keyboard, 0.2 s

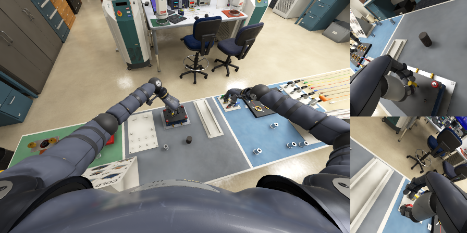R 334 583 459, 0 100 0, -25 0 97, 25, tips 15 27 125, 24 67 126, 6 66 125, -10 40 66, -22 39 60. L -18 634 409, 0 100 0, -91 0 41, 4, tips 15 -38 124, 24 -56 125, 6 -58 125, -10 -41 58, -21 -41 52. Base. Head 0 59. Camera 735, 0 85 52, 100 0 0

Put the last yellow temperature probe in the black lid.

L> f2 w1 x4 thumb 0 -1 -1
